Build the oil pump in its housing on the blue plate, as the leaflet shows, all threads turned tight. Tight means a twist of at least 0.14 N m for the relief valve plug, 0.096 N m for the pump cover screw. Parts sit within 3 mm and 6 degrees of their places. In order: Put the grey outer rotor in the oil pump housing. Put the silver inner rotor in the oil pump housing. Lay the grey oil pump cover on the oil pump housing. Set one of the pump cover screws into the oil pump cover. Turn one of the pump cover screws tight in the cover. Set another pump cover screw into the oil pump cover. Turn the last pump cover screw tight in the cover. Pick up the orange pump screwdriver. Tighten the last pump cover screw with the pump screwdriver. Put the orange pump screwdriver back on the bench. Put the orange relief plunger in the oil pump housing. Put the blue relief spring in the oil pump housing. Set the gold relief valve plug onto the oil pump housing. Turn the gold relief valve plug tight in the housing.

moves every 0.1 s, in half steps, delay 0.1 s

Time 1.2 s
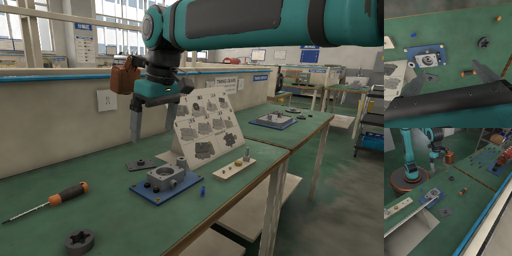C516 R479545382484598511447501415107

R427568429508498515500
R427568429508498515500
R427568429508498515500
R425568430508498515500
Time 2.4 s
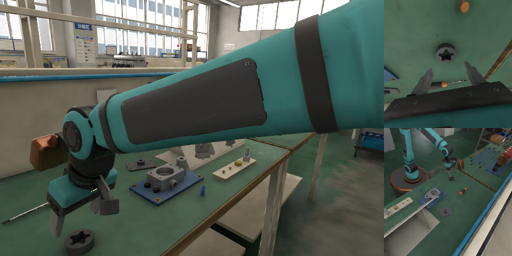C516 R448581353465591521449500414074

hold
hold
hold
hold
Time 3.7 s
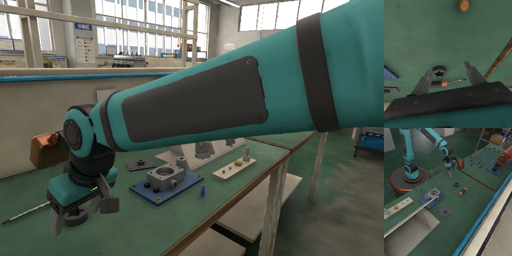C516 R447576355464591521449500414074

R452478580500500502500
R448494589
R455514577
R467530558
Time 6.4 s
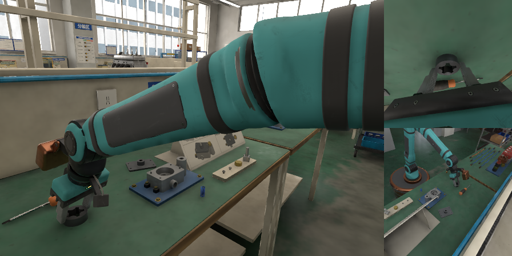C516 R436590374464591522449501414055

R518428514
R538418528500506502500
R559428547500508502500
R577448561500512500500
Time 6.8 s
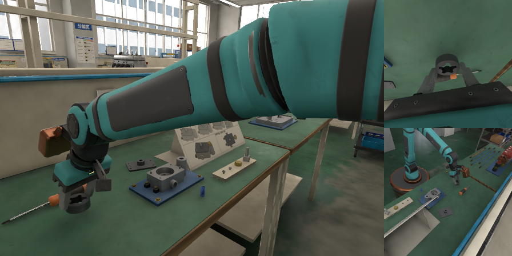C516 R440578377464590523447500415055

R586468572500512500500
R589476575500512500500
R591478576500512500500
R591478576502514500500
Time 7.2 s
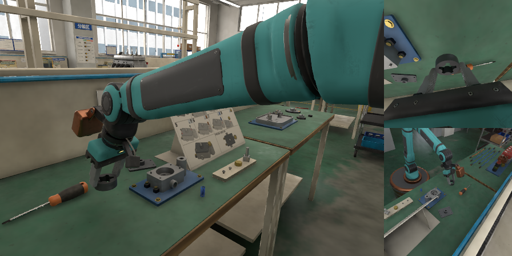C516 R453573388465590524442500419055

R591478574502514500500
R591478574502514500500
R591480574500512498500
R588482573500512498500
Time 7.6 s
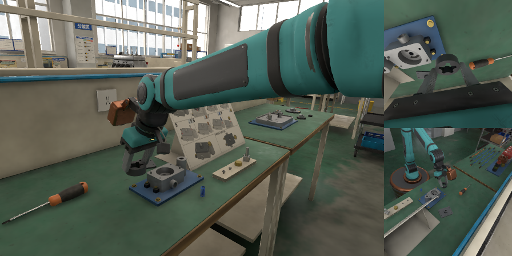C516 R471569404467590528435500424055

R577496561502510500500
R561512549502510500500
R538526528
R515528513
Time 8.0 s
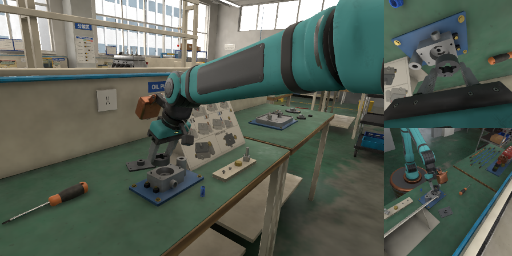C516 R484569414469590529430500428055

R504518501
R501506498
hold
hold
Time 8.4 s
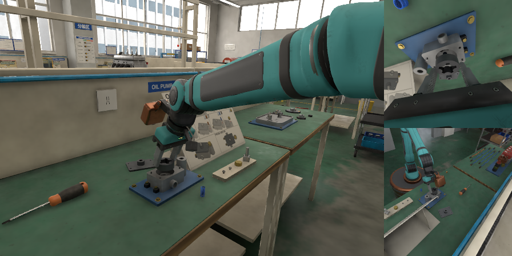C516 R486573416470591530429500429055

hold
hold
hold
R499494496
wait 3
R501498496
R501502496
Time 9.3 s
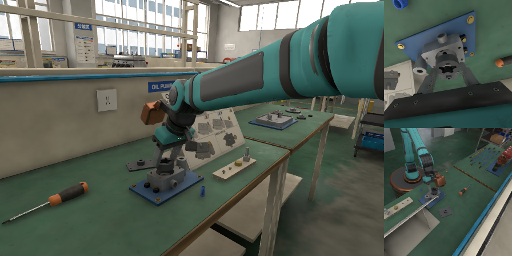C516 R486573416470591530429500429055

R501506496
R501508498
R501508498
R500508498
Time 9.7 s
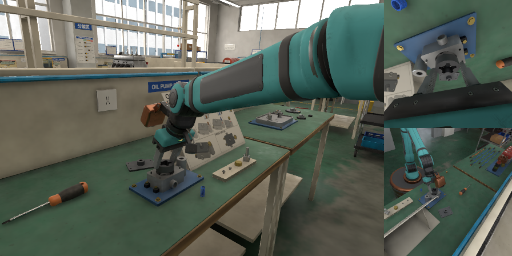C516 R486575416470591530429500429055

R500508498
R500508498
R501508498
R501508498
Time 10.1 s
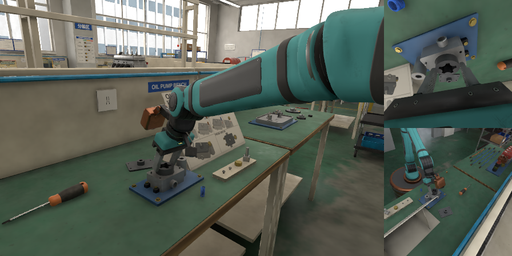C516 R485577416470591530429500429055

R501510498
hold
R501502496
hold
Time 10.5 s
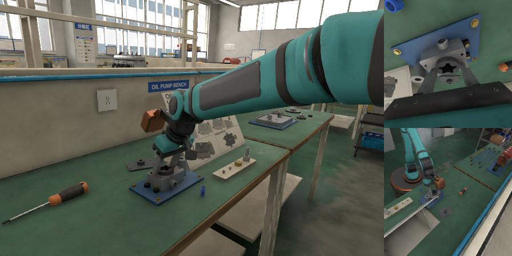C516 R486579416470590530429500429055

hold
R501498496500498500510
R501498496500498500509
hold
hold
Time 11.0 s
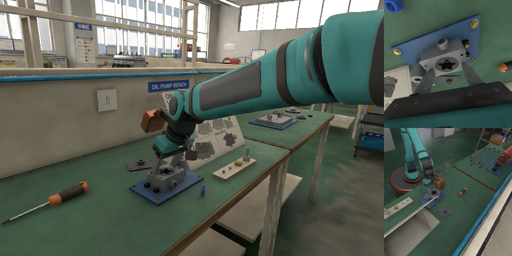C516 R486579416470590530430500429064

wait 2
R502474500500502500500
R509454504500504500500
R536442522500516500500
R568448543500528500500
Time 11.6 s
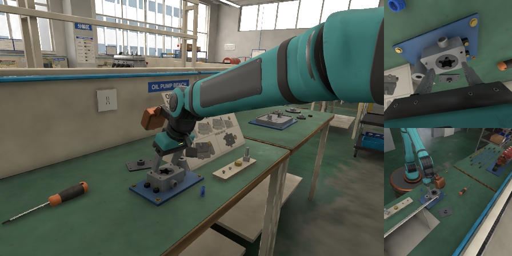C516 R487575417470591530429500430064

R593464559500536500500
R603478565502540500500
R608486568502542500500
R610488570502544500466
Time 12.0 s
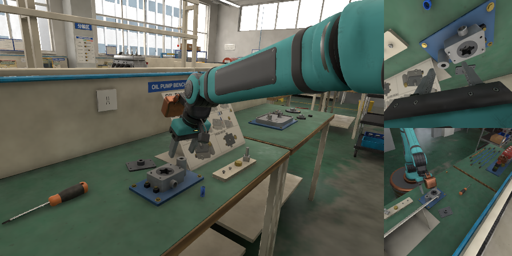C516 R503569428478590536415500448064

R610490570500544500500
R610490570500544500500
R609490568502544500500
R609490568502544500500
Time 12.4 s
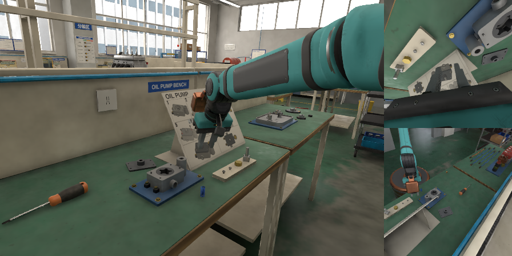C516 R520567439486591540405499469030

R609488568501544498500
R609490568501544498500
R609490568501544498500
R607490566502544500500
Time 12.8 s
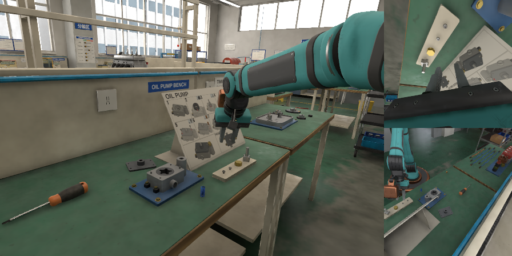C516 R543566453499590543400499500030

R595502559502540500500
R580518548501532498500
R550530529500520498500
R524532513
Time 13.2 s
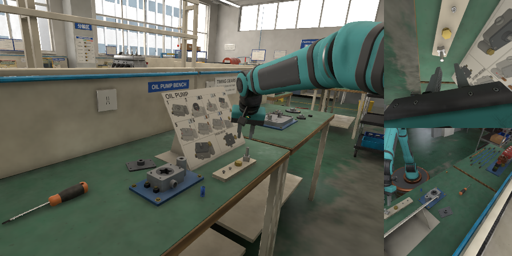C516 R559567464509590542403499523030

R507520502
hold
R501500498
hold
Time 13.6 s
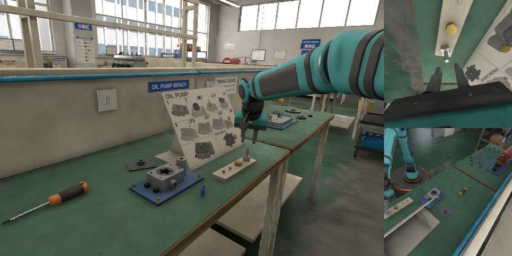C516 R561571465511590541403500525030

hold
R500510498
R500524498
R500534498
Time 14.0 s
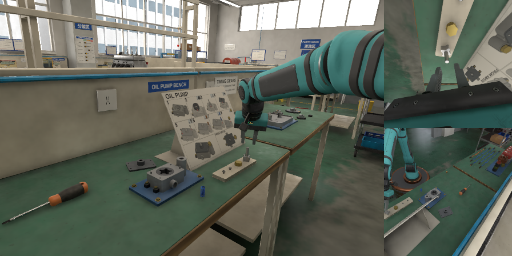C516 R561573465511590541403500525030

R501534498
R501528498
R501524498
R500514498
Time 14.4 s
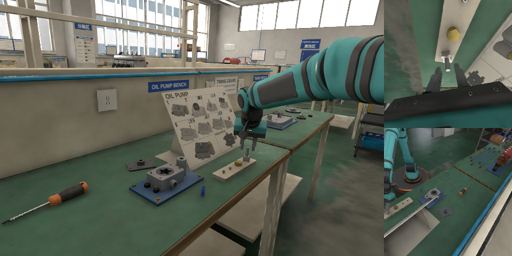C516 R561580465511590541403500525030

hold
hold
R501496496502500500470
hold
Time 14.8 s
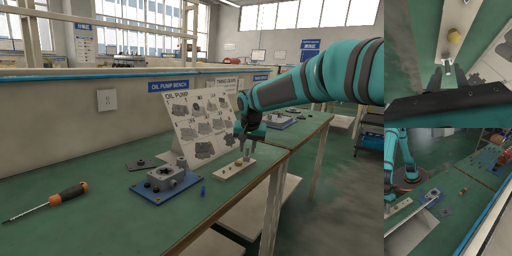C516 R561581465511590541403500525030

hold
hold
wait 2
R500474498
R497452495500498500500
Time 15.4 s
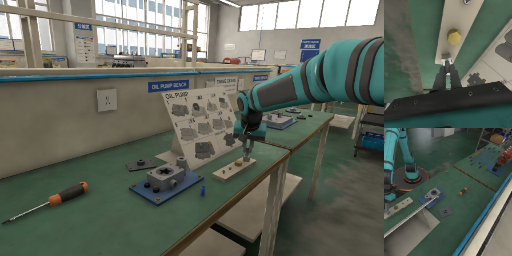C516 R561580465511590542403500525011

R476432477500488500500
R454432456500476500500
R431448439500466500500
R421466429500460500500
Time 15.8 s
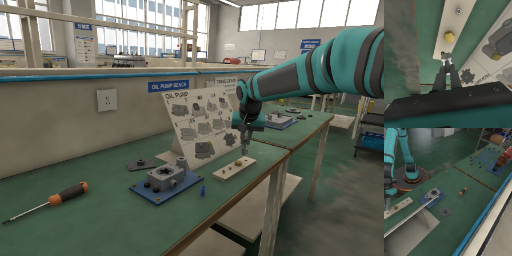C516 R554569459506590543401500513011

R413480425500458502500
R413482423500456502500
R412482421500456502500
R413482423500456500500
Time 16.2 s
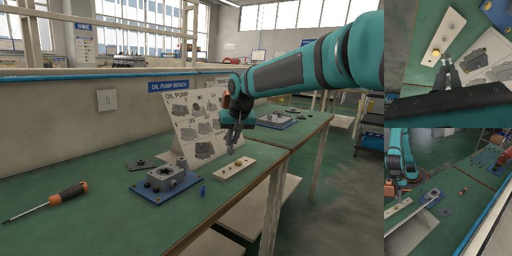C516 R538566445494590543401500486011

R413482423500456500500
R413484423498456500500
R411482423499456502500
R408482428499458502500
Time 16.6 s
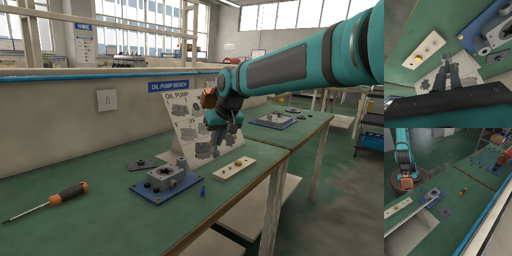C516 R522563432483590540409501460011

R402482436500458502500
R395484443500456500500
R391484453500456500500
R391486461498456500500
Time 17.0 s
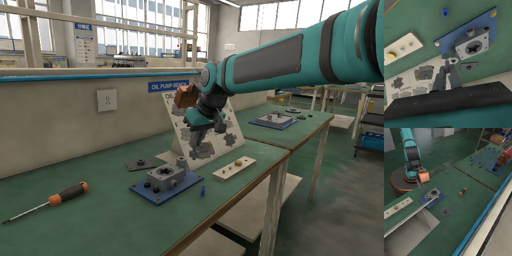C516 R503561421473590534423501436011

R399498467499462502500
R415512474500468502500
R446526482500480502500
R473530490
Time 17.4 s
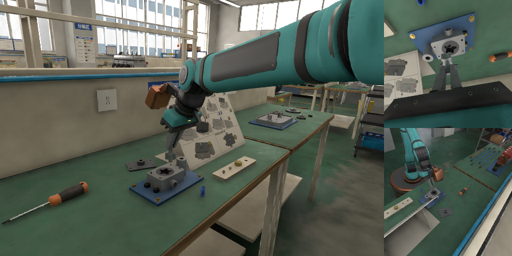C516 R488562417467590528437501423011

R493522496
R499508496500498500500
hold
hold
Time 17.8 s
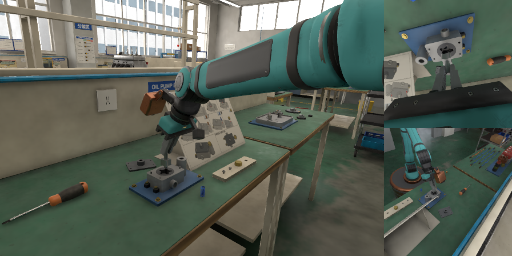C516 R486566416466590527439500421011

hold
R500498498
R500502498
R501506498
R501508498500502500500
R501508498
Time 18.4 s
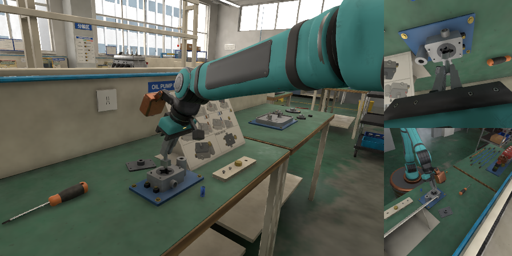C516 R486566416466590527439500421011

R500508498
R500510498
R501510498
R501510496500502500500
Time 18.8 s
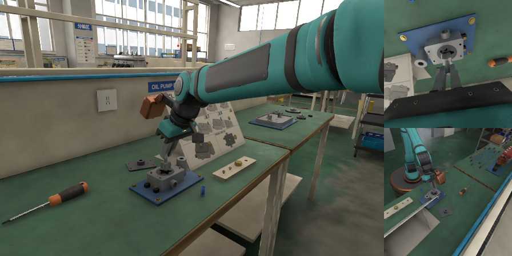C516 R486569417466590527438500421011

R501508496
R501508496
R501508498
R501510498
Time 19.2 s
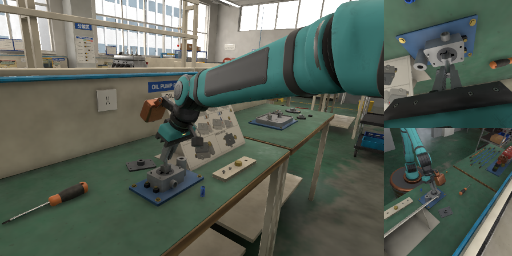C516 R486571416466590527438500422011

R500510498
R500510498
R500508498
R501510498
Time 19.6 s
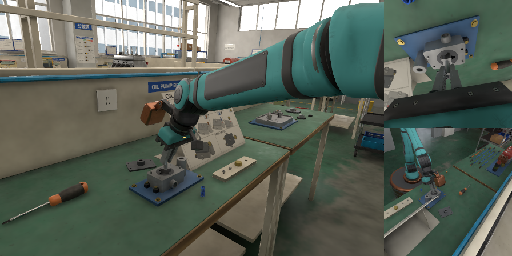C516 R486573417466590527437500422011

R501510498
R501508498
R500504498
hold
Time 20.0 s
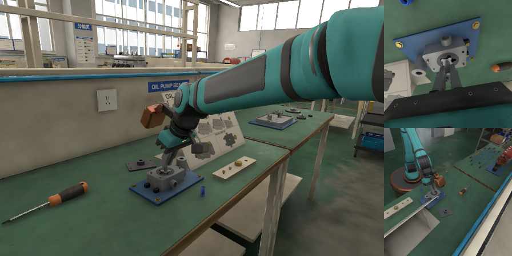C516 R486576417466590527437500422011

hold
R500500498500500500515
hold
hold
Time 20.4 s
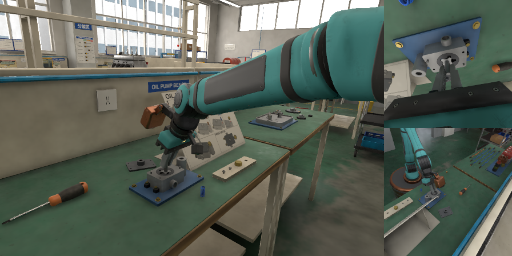C516 R486576417466590527437500422023

hold
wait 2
R501476498
R498456500502500500520
R485438516502508501500
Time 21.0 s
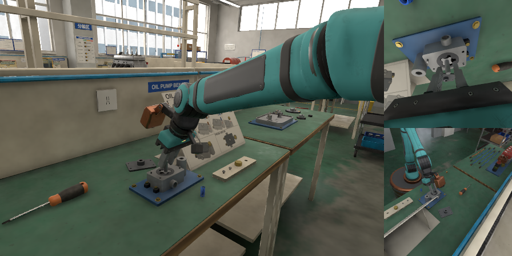C516 R486573417466590527437500422031

R470440536500518500500
R451468561500528500500
R437502579500534500500
R431526587500538502500
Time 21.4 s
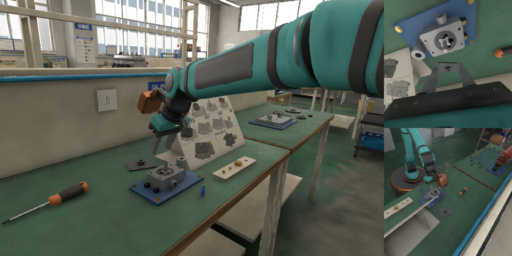C516 R480566424470590531429500430046

R429532588502540501500
R429530588502540501500
R432530585502538501500
R442540572502532501500
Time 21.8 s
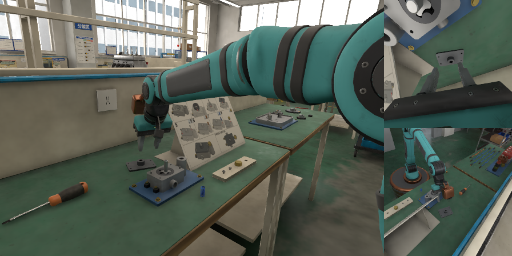C516 R466573443479590538412500453046

R458548554502526500500
R475544531502516500500
R488536511
R498520500
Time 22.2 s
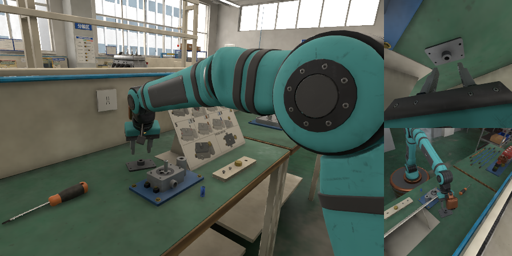C516 R460582451484590541407500464046

hold
hold
hold
R500508498
R500518498
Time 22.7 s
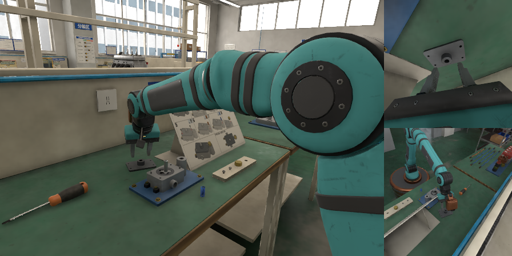C516 R460583451484590541407500464046

R500528498
R501528498
R501524498
R501520498
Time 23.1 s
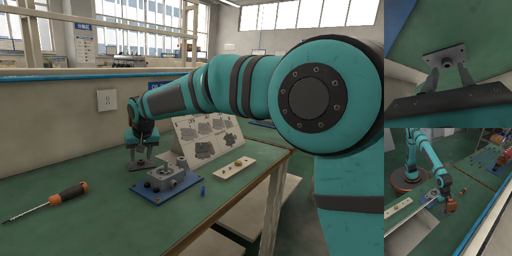C516 R460588451484590541407500464046

hold
hold
hold
R500496498500500500472
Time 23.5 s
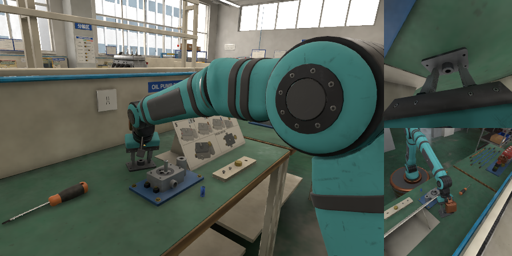C516 R460591451484590541407500464046

hold
hold
hold
R501496498
hold
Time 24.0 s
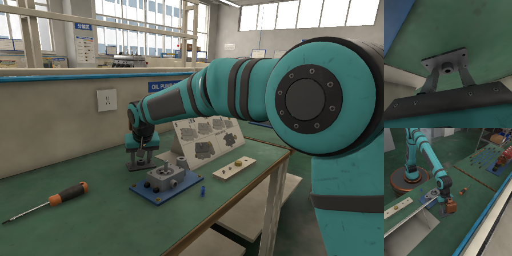C516 R460591451484590541407500464041

hold
hold
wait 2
R501476498
R503450495
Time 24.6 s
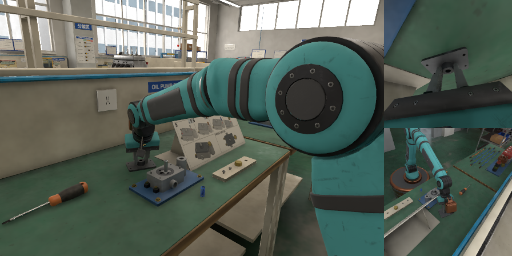C516 R460590451484590541407500464027

R512418483500494500500
R523402468500490500500
R540402447500482502500
R554416429502476501500
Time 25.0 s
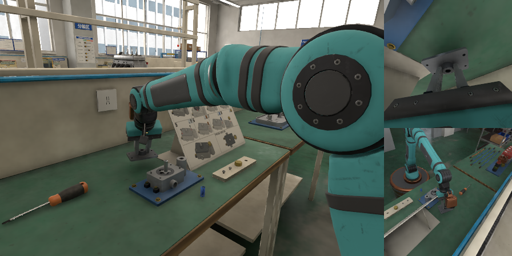C516 R462577448482590540408500460027

R566436416500470500500
R572450408500468500500
R573456406500466500500
R572460406500466500500
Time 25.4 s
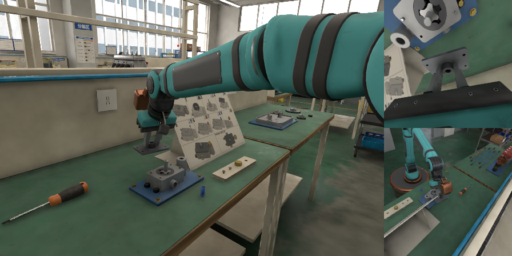C516 R474566433475590537418500443027

R565474414500470500500
R554494429498476499500
R534516453498484499500
R517526477
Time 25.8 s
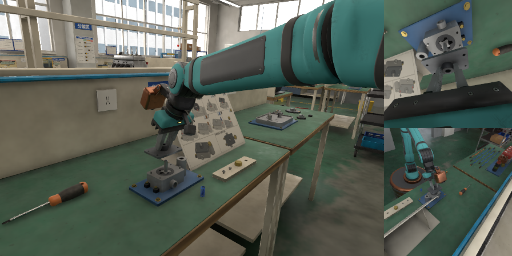C516 R485563418469590532429500429027

R506520492500498500500
hold
hold
hold
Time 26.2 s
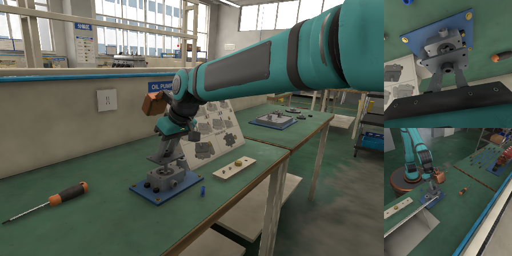C516 R486566417468590531431500428027

hold
R500498498
R500502498
R501506498
R501508498
R501508498
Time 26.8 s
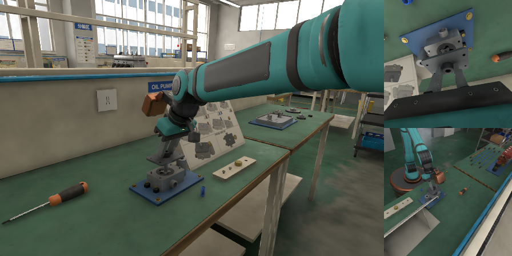C516 R486567417468590531431500428027

R501508496
R501510496
R501508498
R500508498
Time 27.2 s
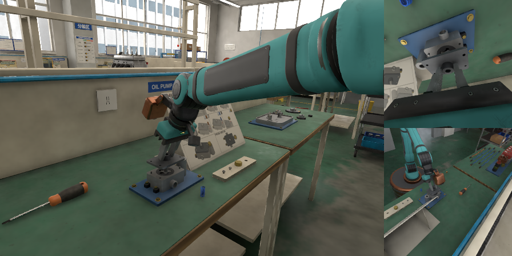C516 R486570417468590531431500428027

R500508498
R501510498
R501510498
R501510498
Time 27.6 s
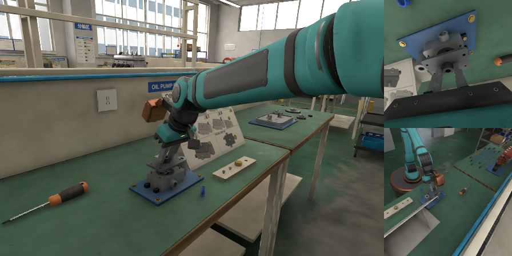C516 R486572417468590531431500428027

R501508496
R501508496
R501508498
R500508498
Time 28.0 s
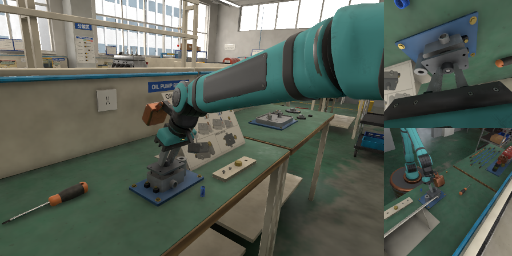C516 R486574417468590531431500428027

R500508498
R500508498
R501508498
R501508498
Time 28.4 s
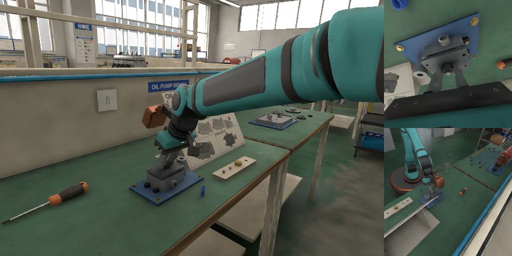C516 R486576417468590531431500428027

R501506498
hold
hold
R501496498
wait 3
R500498498500500500513
